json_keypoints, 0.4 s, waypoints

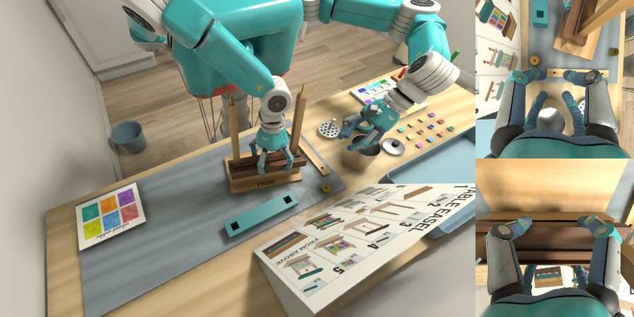R 475 -65 98, 19 -3 -98, 80 58 14, 87, tips 0 -52 123, 51 0 123, 0 49 123, -48 0 123. L 532 138 163, -4 -51 -86, -60 -68 43, 39, tips 0 26 123, 26 0 123, 0 -26 123, -26 0 123. Base. Camera 772 -273 646, -52 19 -83, 37 93 -2
{"right": {"points": [451.9, -61.6, 215.6, 432.0, -96.3, 90.4, 517.9, -34.1, 105.3], "thumb": [0.0, -52.0, 123.2], "index": [51.3, 0.0, 123.1], "middle": [0.0, 48.5, 123.2], "ring": [-47.9, 0.0, 123.1]}, "left": {"points": [537.7, 199.5, 265.8, 514.7, 118.2, 175.6, 550.1, 158.2, 150.0], "thumb": [0.0, 26.2, 122.8], "index": [25.9, 0.0, 122.7], "middle": [0.0, -26.4, 122.9], "ring": [-26.4, 0.0, 122.6]}, "base": [0.0, 0.0, 0.000]}

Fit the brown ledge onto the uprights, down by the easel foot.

{"right": {"points": [453.5, -62.3, 202.2, 439.9, -92.7, 78.0, 513.6, -38.9, 90.9], "thumb": [0.0, -23.3, 118.3], "index": [8.3, 1.0, 112.1], "middle": [4.0, 7.5, 110.2], "ring": [-7.8, 1.0, 111.2]}, "left": {"points": [537.6, 199.4, 266.1, 514.7, 118.2, 175.9, 549.9, 158.0, 150.4], "thumb": [0.0, 26.3, 122.8], "index": [26.0, 0.0, 122.7], "middle": [0.0, -26.5, 122.9], "ring": [-26.5, 0.0, 122.5]}}
